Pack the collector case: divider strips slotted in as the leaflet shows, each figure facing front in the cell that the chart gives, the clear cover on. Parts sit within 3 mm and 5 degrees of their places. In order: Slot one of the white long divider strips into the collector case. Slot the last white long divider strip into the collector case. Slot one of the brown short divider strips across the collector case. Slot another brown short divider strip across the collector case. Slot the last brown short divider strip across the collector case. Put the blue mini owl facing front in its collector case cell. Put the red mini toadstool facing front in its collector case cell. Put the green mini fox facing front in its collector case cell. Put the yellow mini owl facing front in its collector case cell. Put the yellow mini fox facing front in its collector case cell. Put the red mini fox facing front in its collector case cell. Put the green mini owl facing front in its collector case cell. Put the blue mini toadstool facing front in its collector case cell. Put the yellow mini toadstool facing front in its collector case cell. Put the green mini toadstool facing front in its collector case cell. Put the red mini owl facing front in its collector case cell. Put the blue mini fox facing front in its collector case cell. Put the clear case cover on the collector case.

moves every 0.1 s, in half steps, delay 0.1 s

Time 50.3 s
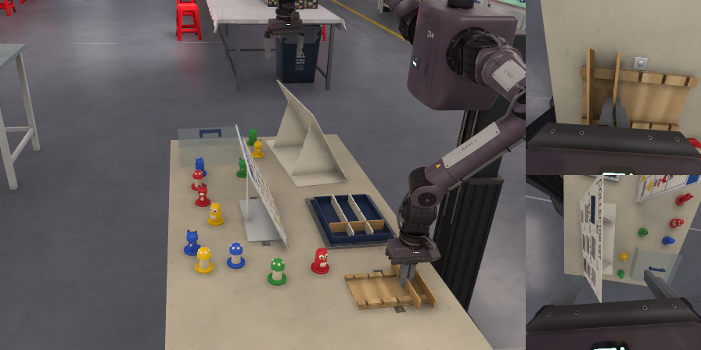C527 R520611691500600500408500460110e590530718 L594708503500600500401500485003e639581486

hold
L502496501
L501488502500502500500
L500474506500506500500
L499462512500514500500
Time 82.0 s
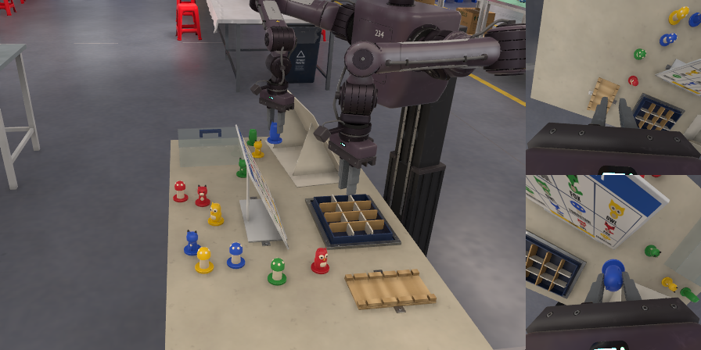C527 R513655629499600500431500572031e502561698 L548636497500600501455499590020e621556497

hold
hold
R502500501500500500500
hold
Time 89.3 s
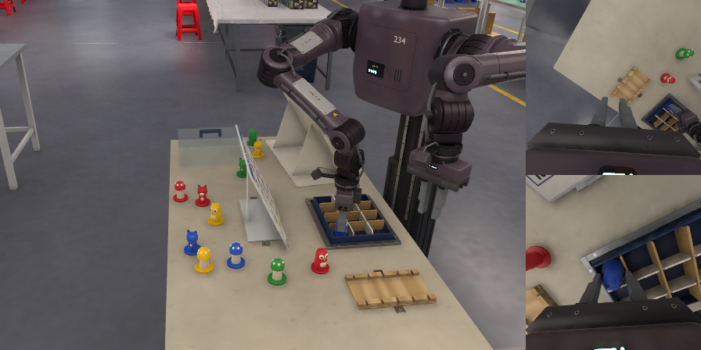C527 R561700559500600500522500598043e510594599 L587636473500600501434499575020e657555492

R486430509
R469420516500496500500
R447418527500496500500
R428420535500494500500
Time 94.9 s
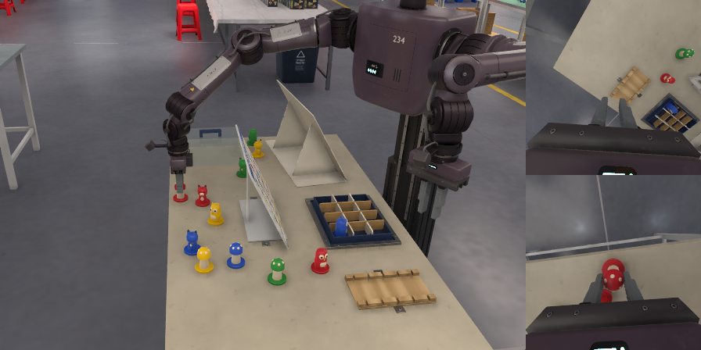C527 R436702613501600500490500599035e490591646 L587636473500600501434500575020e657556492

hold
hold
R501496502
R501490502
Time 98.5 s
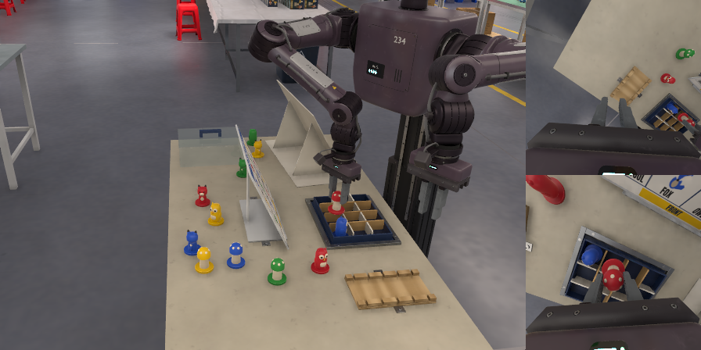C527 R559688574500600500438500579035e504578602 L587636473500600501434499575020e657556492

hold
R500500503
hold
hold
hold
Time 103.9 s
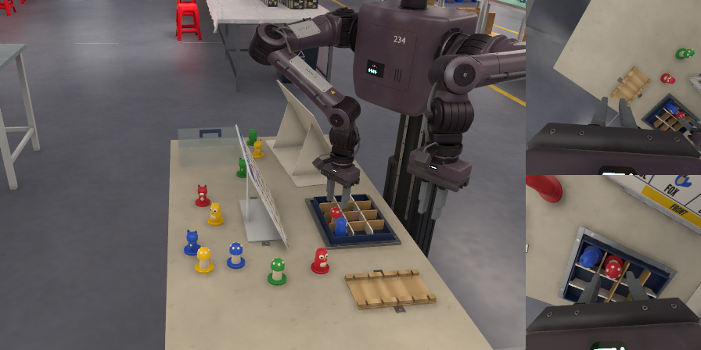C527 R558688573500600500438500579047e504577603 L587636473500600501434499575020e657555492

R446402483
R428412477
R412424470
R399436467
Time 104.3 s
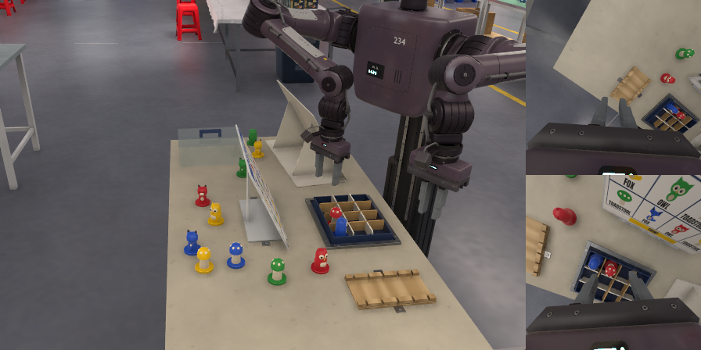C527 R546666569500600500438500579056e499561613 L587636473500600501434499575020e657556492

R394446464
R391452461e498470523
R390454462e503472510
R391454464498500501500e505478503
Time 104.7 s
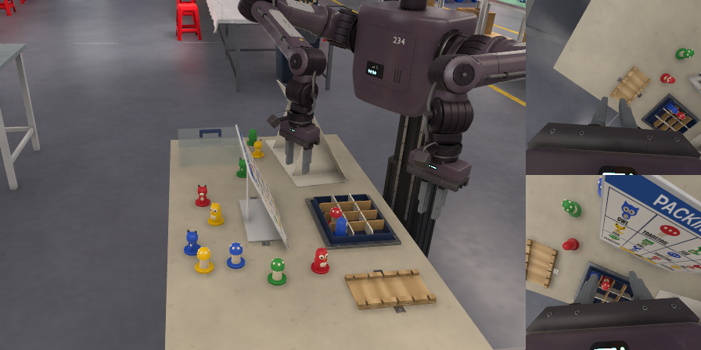C527 R523654560501600501438500579056e497553623 L587636473500600501434500575020e657556492

R391454464e509484492
R392456465e514486480
R401458466
R412462470
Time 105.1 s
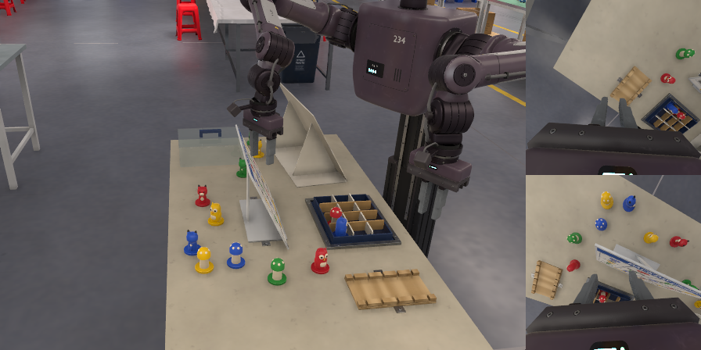C527 R498644551501600500438500579056e499549622 L587636473500600501434500575020e657556492

R434470477
R454480486
R475488495
R490494501
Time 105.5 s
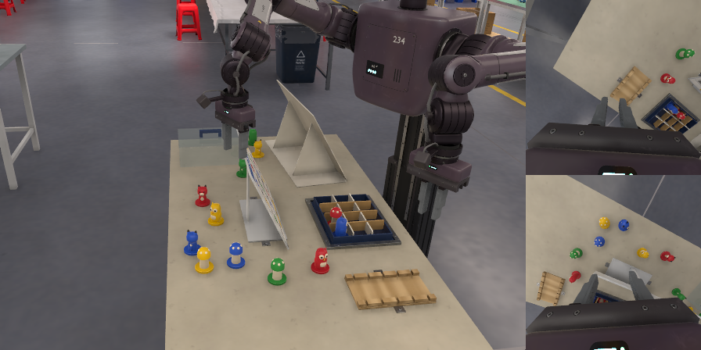C527 R483637545500600500438500579056e502548616 L587636472500600501434499575020e657556492

hold
hold
hold
hold
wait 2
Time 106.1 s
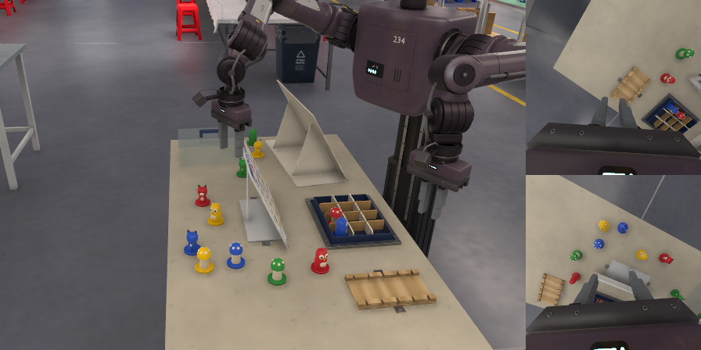C527 R481636545500600500438500579056e502548616 L587636473500600501434499575020e657556492

R502500506
hold
hold
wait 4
B498497496
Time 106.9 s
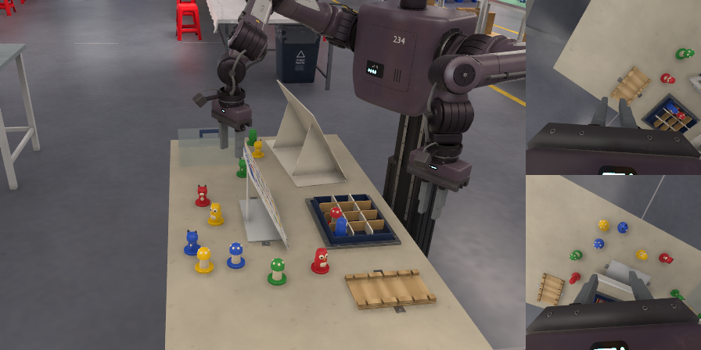C527 R481637545500600500438500579056e502548616 L587636473500600501434499575020e657556492

B491488486
B481476471
B473466458
B467460450
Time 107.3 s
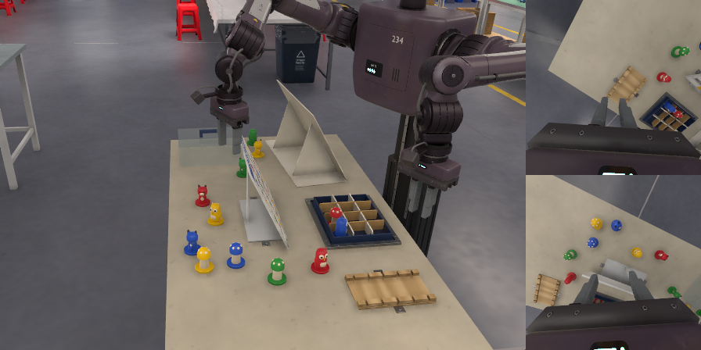C527 R479637555500600501442499581056e502548628 L581638478500600502437499577020e652556497

B465457447
B467459449
B472466457
B480476469
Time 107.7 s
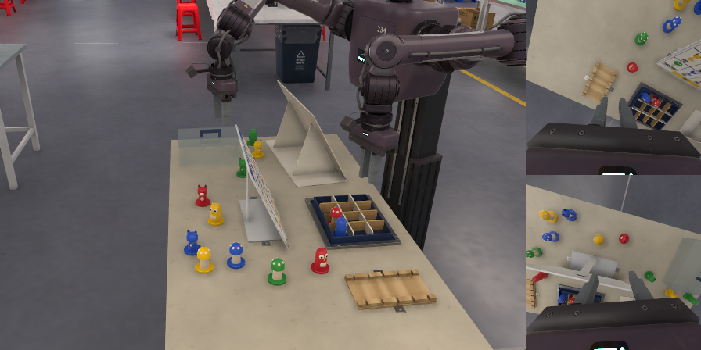C527 R471636605500600499455501590056e506548669 L560635513500600500450500587020e634556516

B490487483
hold
hold
hold
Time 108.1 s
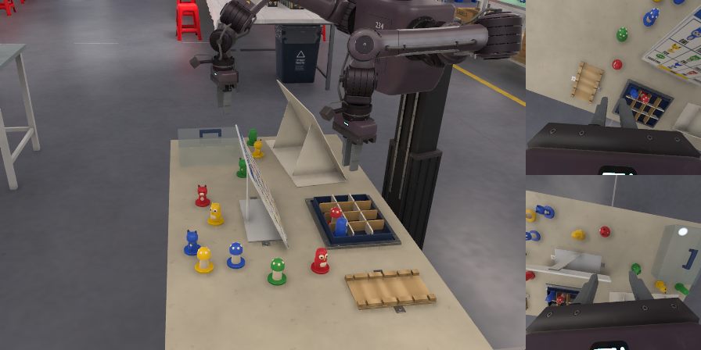C527 R471636622500600500461500592056e510548683 L554636524500600500456500590020e627556524

hold
hold
hold
hold
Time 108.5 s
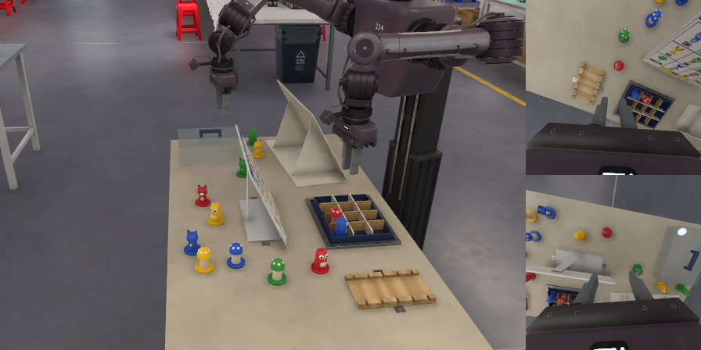C527 R471637620500600500461500592056e510548683 L554637522500600501455499589020e627556523

hold
hold
hold
R504500508500498500500
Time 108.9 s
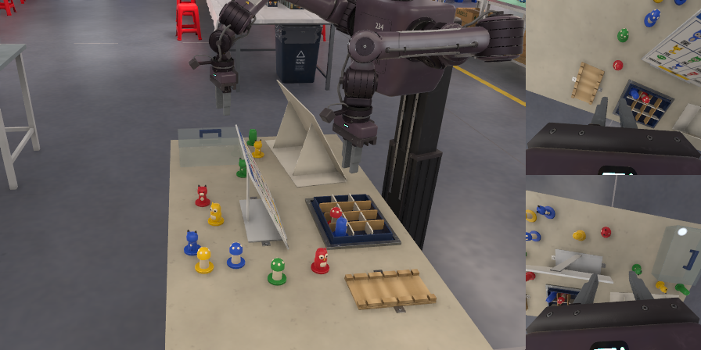C527 R471637621500600500461500592056e510548683 L554636523500600501455499590020e627556524

R507502517500496500500
R512508532500490500500
R519518550500482500500
R528532573498470499500
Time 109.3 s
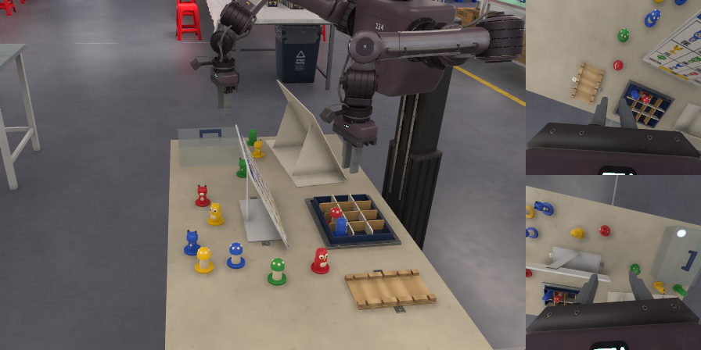C527 R472638624500600501457499590056e509547687 L554636523500600501455499590020e627556524

R535546590498460499500
R536562595500454500500e493524585
R536578593500450500500e492542579
R532594580500448500500e490558564
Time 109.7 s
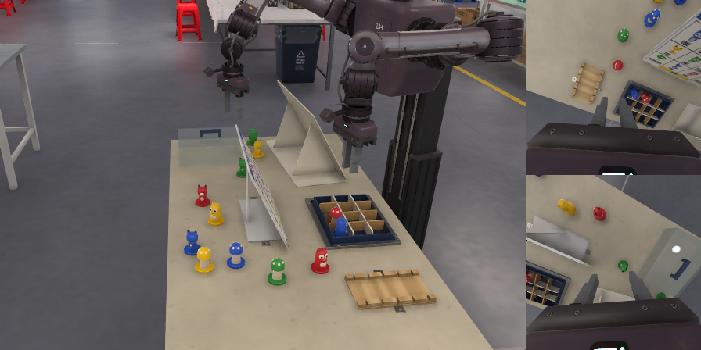C527 R479648642500600500433500574056e508550705 L554636523500600501455499590020e627556524

R526602564500448500500e490570549
R520604548500452500500e492564526
R514598532500458500500e492560509
R507576517500468500500e492554497
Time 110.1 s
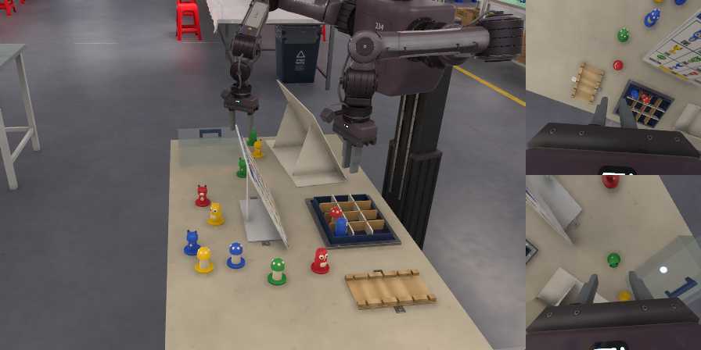C527 R485670656500600500410500543056e506563717 L554636523500600501455499590020e627556524

R505554511500478500500e494538491
R504530505500488500500
R502512501499494502500
hold
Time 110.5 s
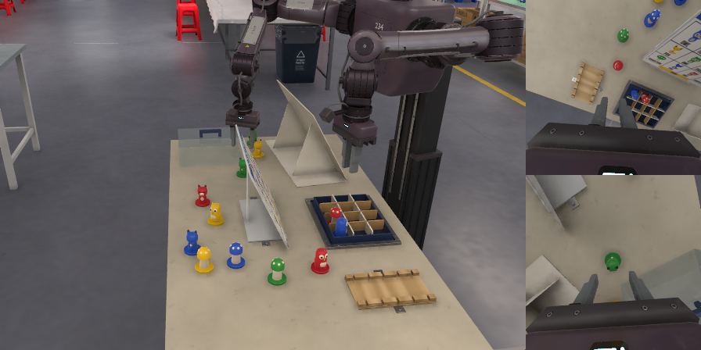C527 R486684659500600501403500526056e505571717 L554636523500600501455499590020e627555524

hold
hold
hold
hold
R501498503
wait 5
R503502502
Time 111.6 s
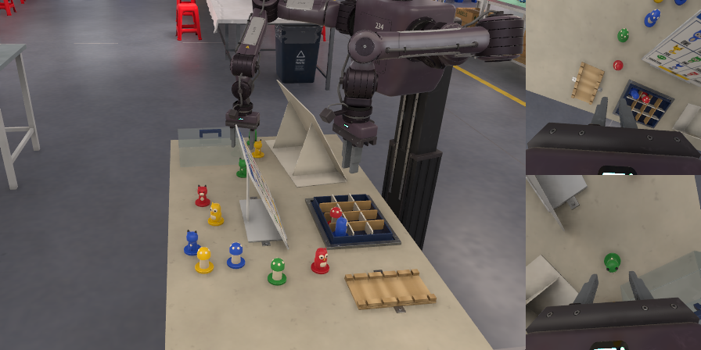C527 R485684659500600500403500525056e505571717 L554636523500600501455499590020e627556524

R503510502
R502526504
R504540505
R505554503e496546488
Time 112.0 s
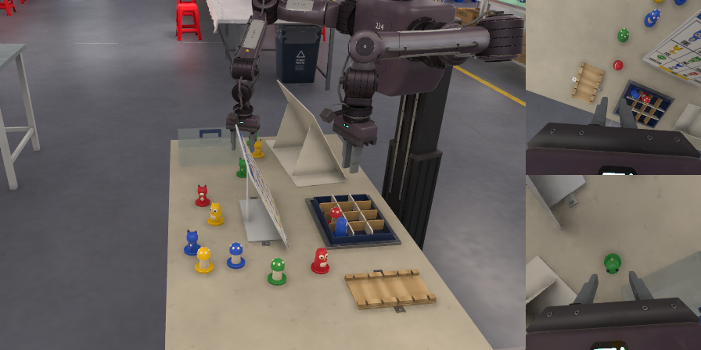C527 R486688659500600500403500525056e504573716 L554636523500600501455499590020e627556524

R503560502500500500469e500552490
R502552504
R501538503e501532491
R503524502e502528497
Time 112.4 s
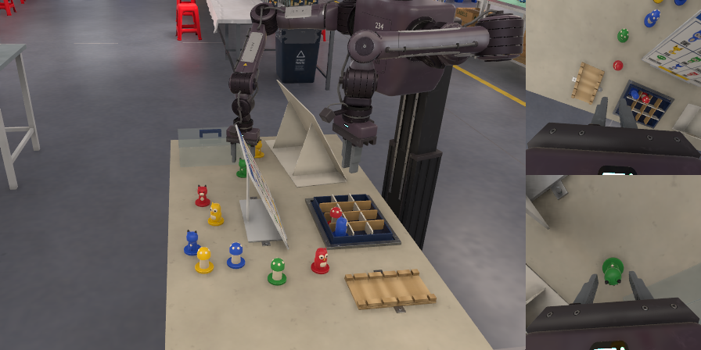C527 R486700659500600500403500525052e504582714 L554636523500600501455500590020e627555524

R503508502e501516498
Re502508501
hold
hold
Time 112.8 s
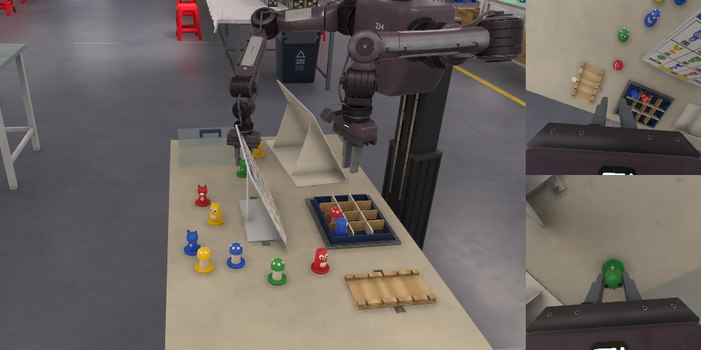C527 R486702659500600500403500525032e505586714 L554636523500600501455499590020e627556524

R501500503500500500490
hold
R501498503
R502492501500502500500
R506474499500510500500
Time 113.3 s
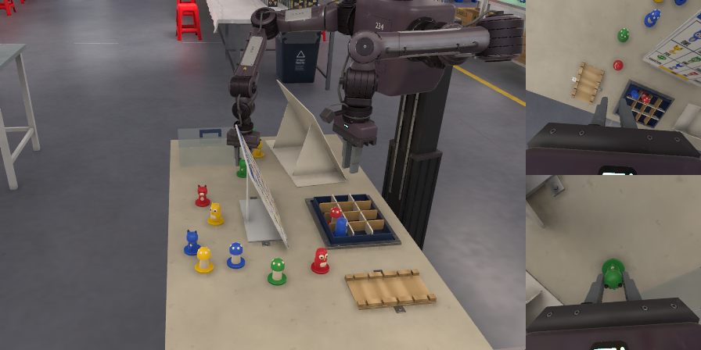C527 R486702659500600500403500525032e505586714 L554636523500600501455499590020e627555524

R511456498500520500500
R526440491500532500500
R542432481500544500500
R563438473500554500500
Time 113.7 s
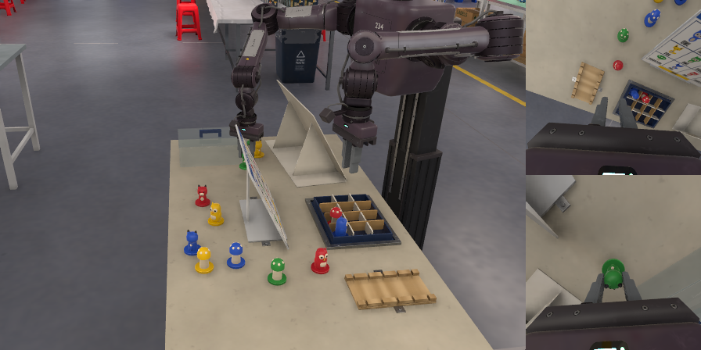C527 R490692657500600500410500544032e505583718 L554636523500600501455500590020e627555524

R578448464500558500500
R583464460500556500500
R579478462500548500500e492506465
R564486471498534499500e494504467
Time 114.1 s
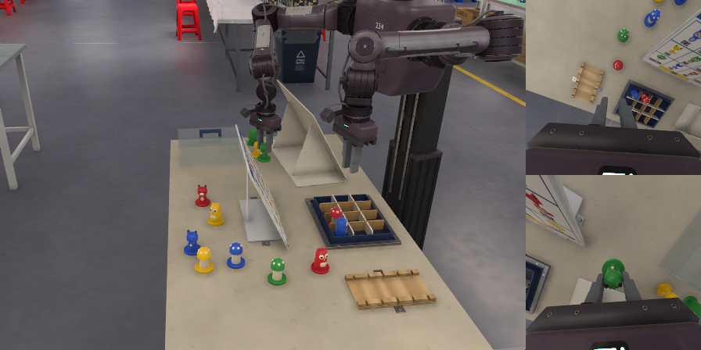C527 R507682649500600500436500577032e505582717 L554636523500600501455499590020e627555524

R542492481498524499500
R524496490500514500500
R511498498
R503498502500502500500
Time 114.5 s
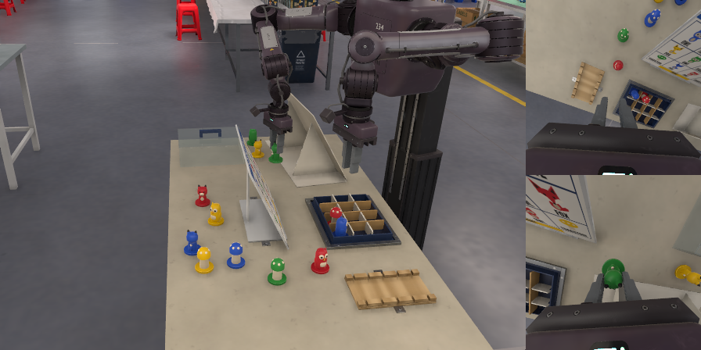C527 R515680645500600500448500586032e504583712 L554636523500600501455499590020e627556524

hold
hold
B500501501
B503506510
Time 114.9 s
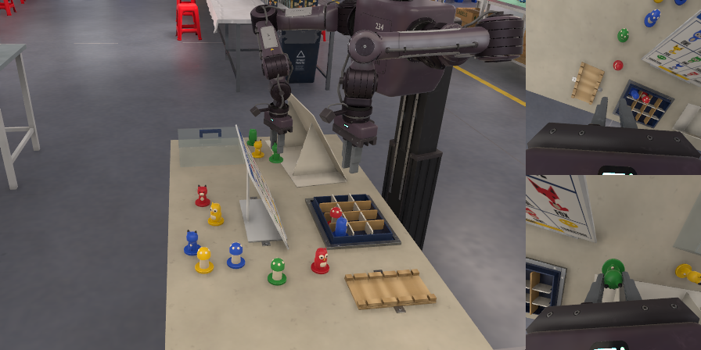C527 R515680645500600500449500586032e504583712 L554636523500600501455499590020e627556524

B507517527
B510529544
B513536555
B514538559
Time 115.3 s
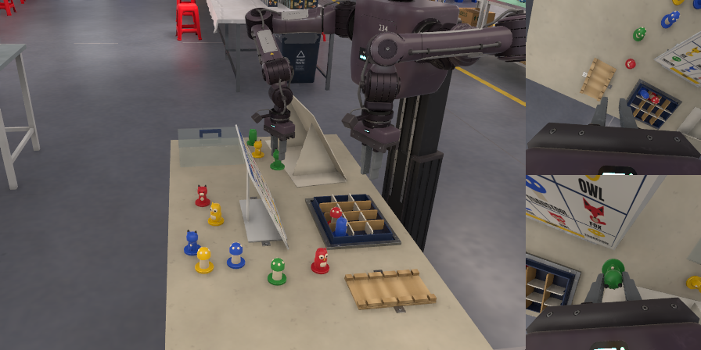C527 R517680627500600499441501581032e500583696 L567636510500600500447500585020e637556518

B513536555
B510529543
B506517527
hold
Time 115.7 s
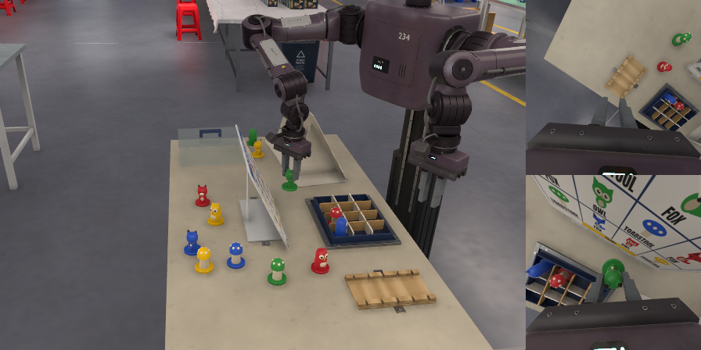C527 R525680594499600501429499570032e497583660 L593637485499600501434499575020e662556506

R495500512
hold
hold
hold
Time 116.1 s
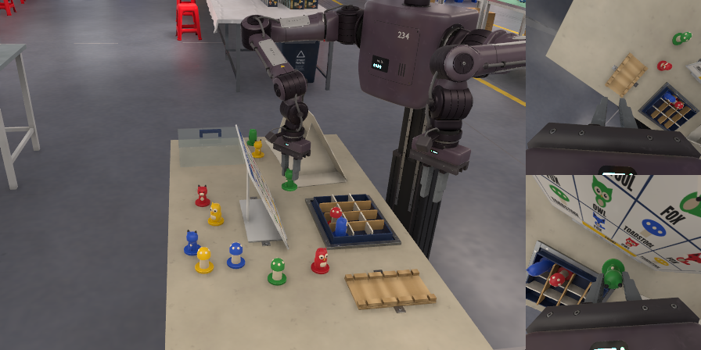C527 R524680596500600499429501570032e497583658 L593636488500600500434500575020e663555506

hold
hold
hold
hold
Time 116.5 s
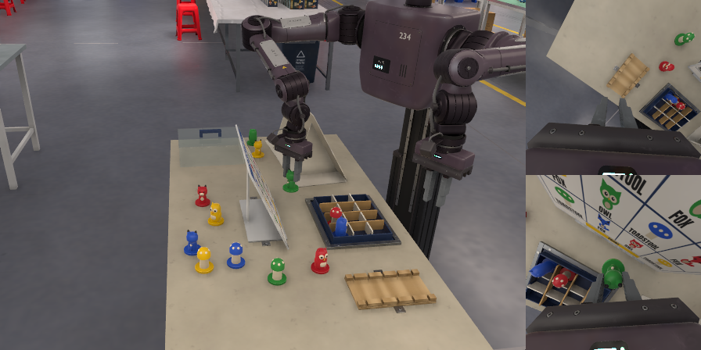C527 R525680594500600500429500570032e497583656 L594637486500600501434499575020e664556506

hold
R504498502500502500500
R511498498500504500500 L503500500
R526500496500510500500
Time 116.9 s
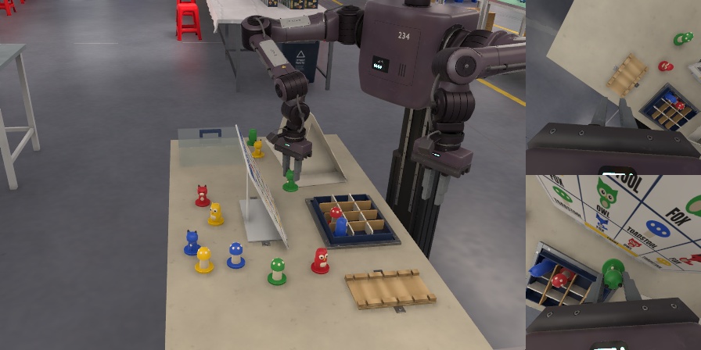C527 R525680594500600500429500571032e497583656 L593636487500600501434500575020e664556506

R540500495500518500500
R563498491500530500500e506498452
R582500488500540500500e512500434
R589506484500546500500e517506428
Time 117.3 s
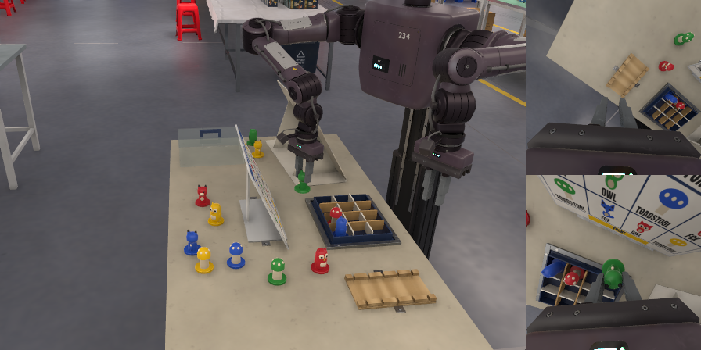C527 R536680592500600500443500582032e497584650 L594636487500600501434500575020e664556506

R588514485499548498500e524510427
R570522490500544500500e521520442
R550530494500536500500e520530459
R530530498499526498500
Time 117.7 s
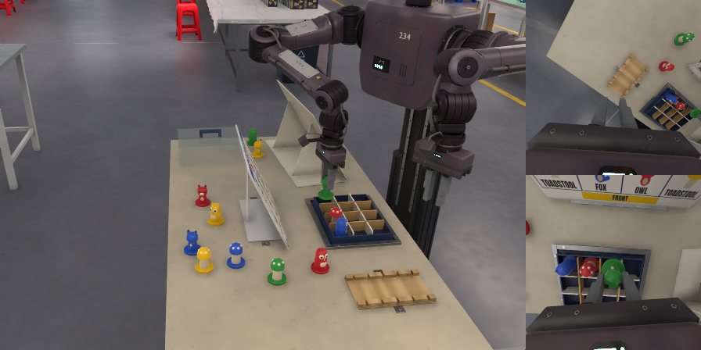C527 R554684589500600500474500597032e502586635 L594637486500600501434499575020e664556506

R514526501499518498500
R505516503
R501506502500502500500
hold
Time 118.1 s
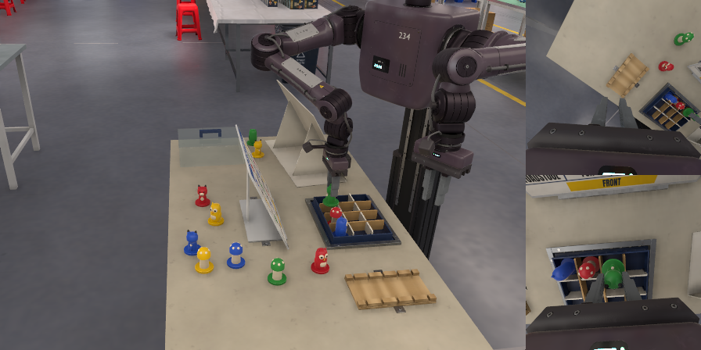C527 R557689588500600500485500599032e504591632 L594636487500600501434500575020e664556506

R501500502
hold
hold
hold
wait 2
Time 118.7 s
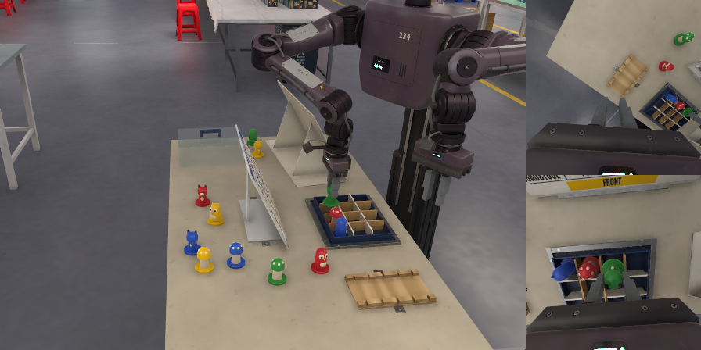C527 R557689588500600500485500599032e504592632 L594636487500600501434499575020e664556506

R500502503
R500506503
R500516503
R501524502
R501530502
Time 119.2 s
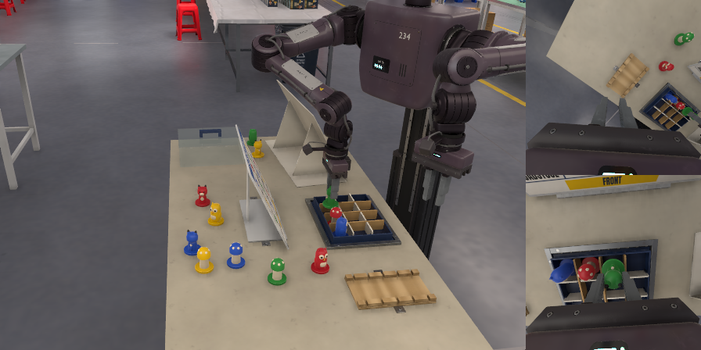C527 R557691588500600500485500599032e505593632 L594636487500600501434499575020e664556506

R500534503
R500530503
R500524503
R501518504
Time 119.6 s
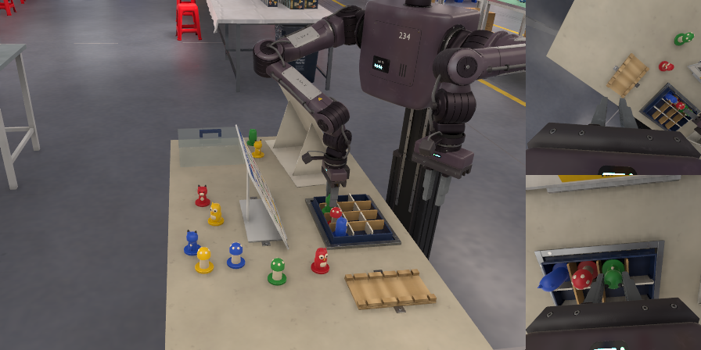C527 R557699588500600500485500599032e506597631 L594636487500600501434499575020e664556506

R501508502
R501502502
hold
hold
R500498503
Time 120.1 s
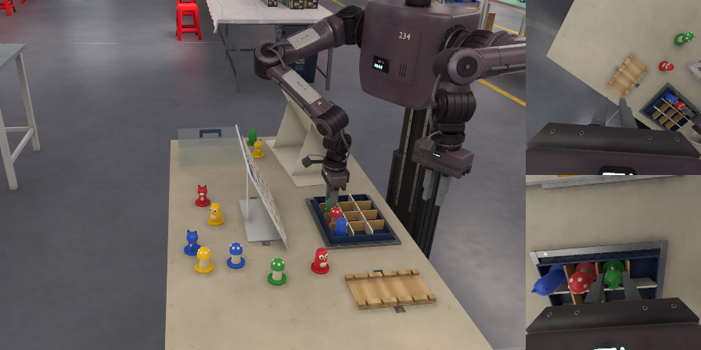C527 R557701588500600500485500599032e506598631 L594636487500600501434499575020e664556506

hold
hold
hold
R501500502500500500511
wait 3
R500498503
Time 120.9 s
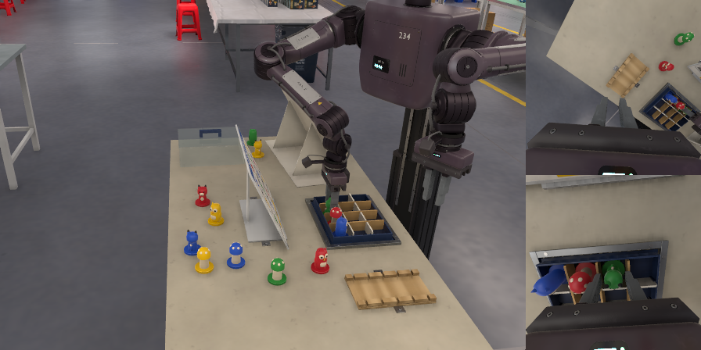C527 R557701588500600500485500599043e507598631 L594636487500600501434499575020e664556506

R500494503
R500486503
R500470503
R500450503500502500507
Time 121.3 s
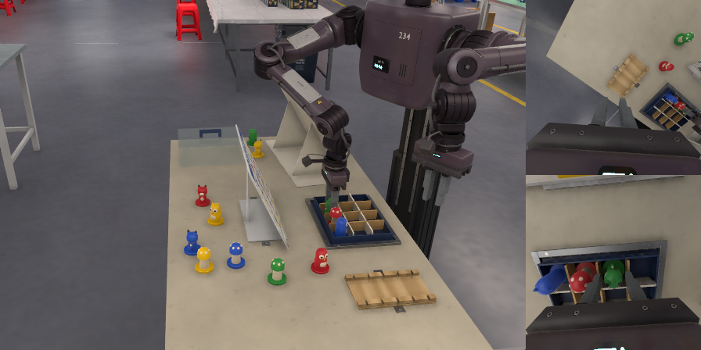C527 R557700588500600500485500599043e506598631 L594636487500600501434499575020e664556506

R494428502499502498500
R486412502500502497500e481436511
R472400501500502497500e480412514
R456400498499502496500e479404528
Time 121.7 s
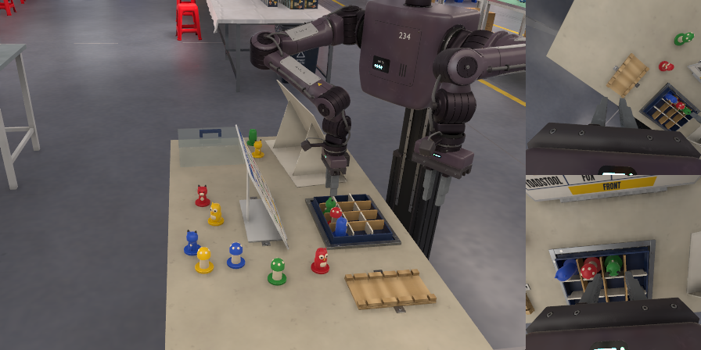C527 R555685588502600500486500599043e503588633 L594636487500600501434499575020e664556506

R435406495500504494500e481406548
R417418495502504493500e487418556
R401430492e495428552
R393442492502502496500e496452548
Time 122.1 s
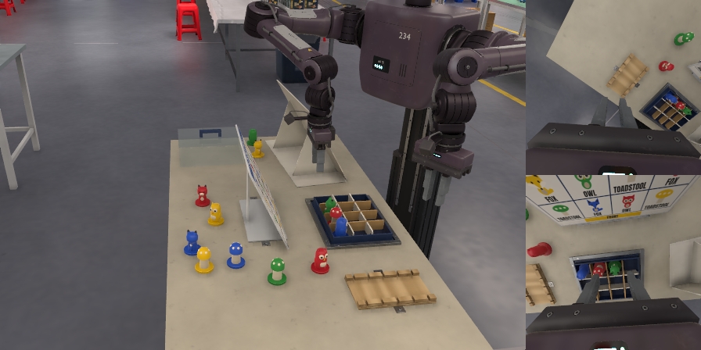C527 R541664586505600500489501599050e499568643 L594636487500600501434499575020e664556506

R389448490500504494500e498470541
R386454490500504494500e501476528
R384454491500504497500e505472512
R384454491500504497500e510464494
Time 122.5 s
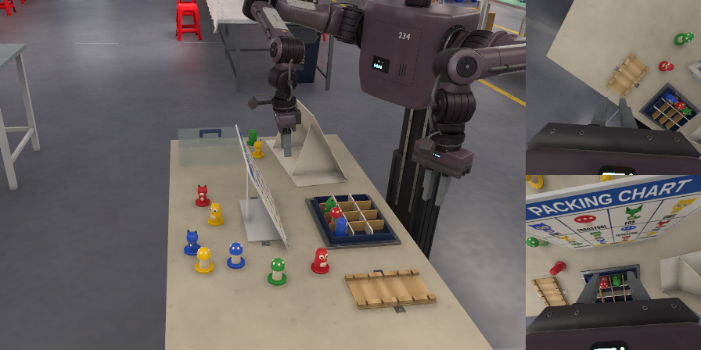C527 R516652584510600500491501600050e499559653 L594636487500600501434499575020e664556506

R384454491500502497500e513466478
R387456491500502497500e512478468
R398460492500504497500e512488458
R415466494500504497500e512494453
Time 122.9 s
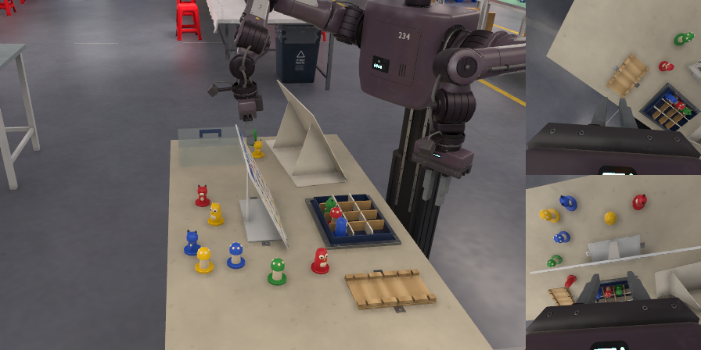C527 R490642581513599500493501600050e501552651 L594636487500600501434499575020e664556506

R439474497
R460482500500500500500
R480490501
R493498504
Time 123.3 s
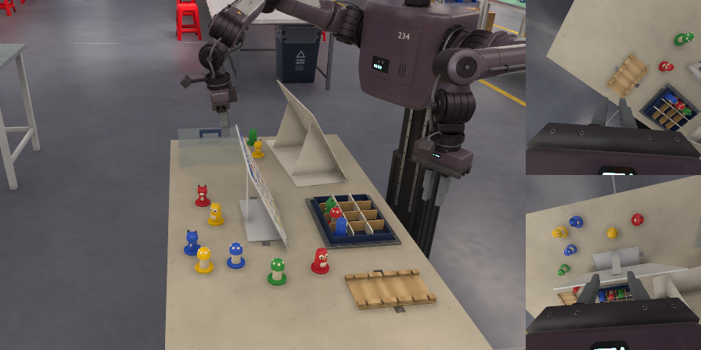C527 R475636579515599500495501600050e503551643 L594637486500600501434499575020e664556506

hold
R501500504
hold
hold
B502499500
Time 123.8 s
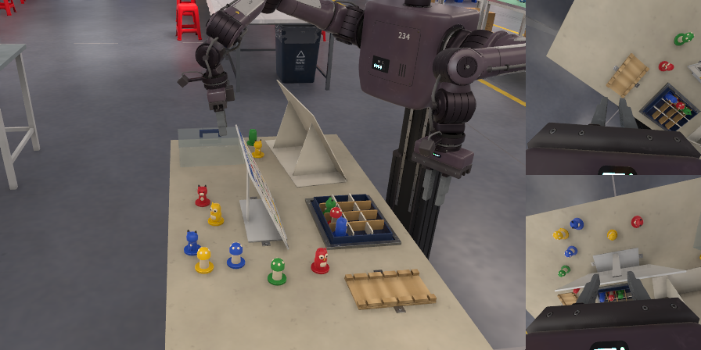C527 R474636579514599500495501600050e503551642 L594636487500600501434499575020e664556506

B509494500
B518488500
B522485500
B518487499
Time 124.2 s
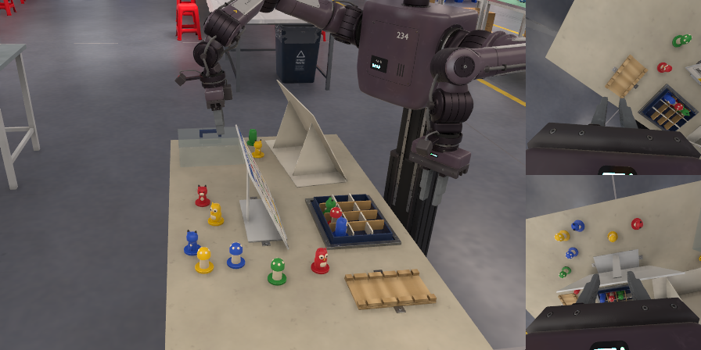C527 R471635579514599500495501600050e499551642 L591636486499600501434499575020e659556505

B509494499
hold
hold
hold
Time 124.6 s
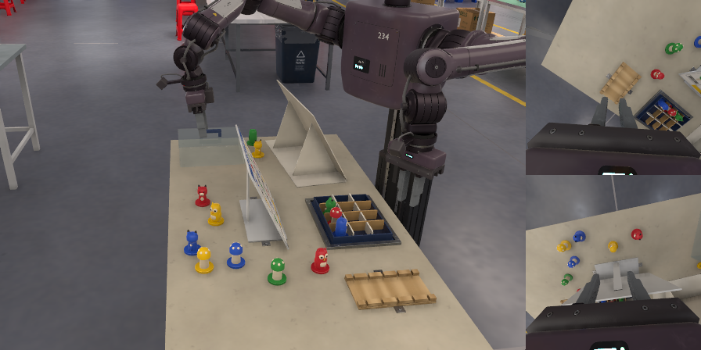C527 R461637579515599500495501600050e492551642 L580637486501600500434500575020e653556505

hold
hold
hold
hold
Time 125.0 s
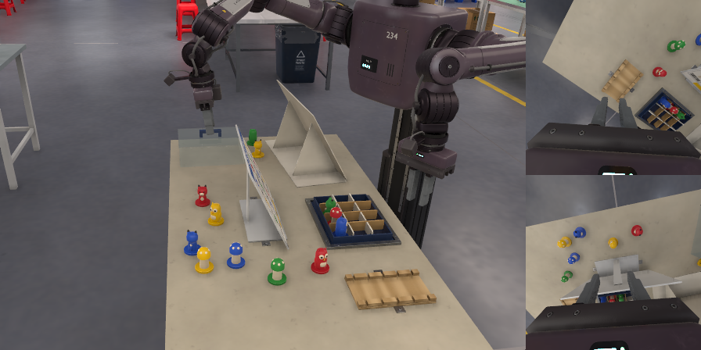C527 R465636578514599500495501600050e493551641 L584636486500600501434499575020e653556505

hold
hold
R505502503
R501512502
